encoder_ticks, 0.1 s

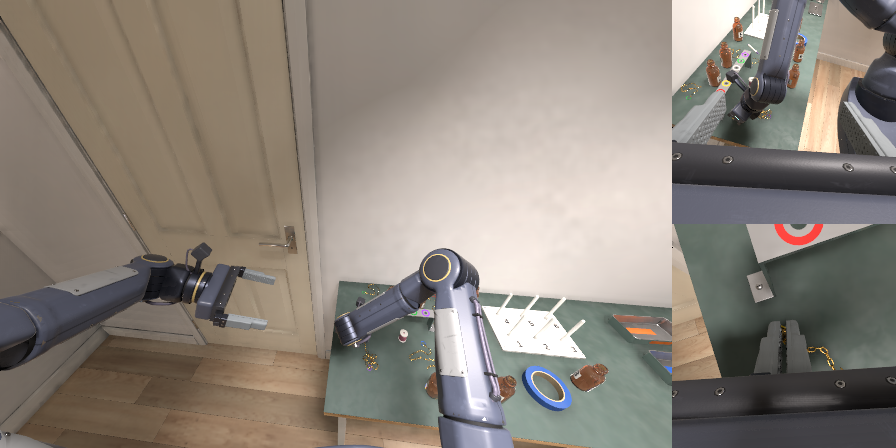R joints 3 67 21 107 65 -55 130, 506 -107 816, 46 -19 -86, -39 -92 0, 4. L joints -1 9 -16 110 48 81 64, 379 130 1187, 0 -92 -40, -100 -3 7, 110. Torso joints 576. Base. Camera 62 -5 1608, 82 -5 -57, -6 -100 0
2086,2807,2292,3270,2788,1424,3524,4,2032,2147,1867,3298,2590,2969,2773,110,576,0,0,2048

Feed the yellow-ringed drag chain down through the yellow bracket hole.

2081,2718,2321,3331,2857,1421,3485,0,2031,2147,1867,3298,2589,2969,2773,110,577,0,0,2048
